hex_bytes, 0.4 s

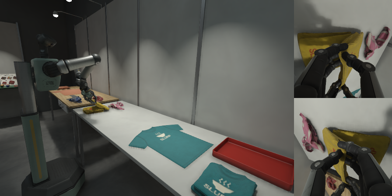R -589 400 1554, 30 88 36, -68 46 -57, 4, tips 0 -8 145, 23 -3 144, 0 13 148, -23 5 146. L -680 401 1662, 40 88 24, 68 -47 56, 3, tips 0 6 142, 23 2 144, 0 -15 146, -23 -7 146. Base. Camera 533, 0 22 98, 100 -1 0

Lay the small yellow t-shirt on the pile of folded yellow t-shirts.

80E98285582A8037FBFFF80080080080080080080080080080080080080A68585B7D47F9803FFF800800800800800800800800800800800800800800800
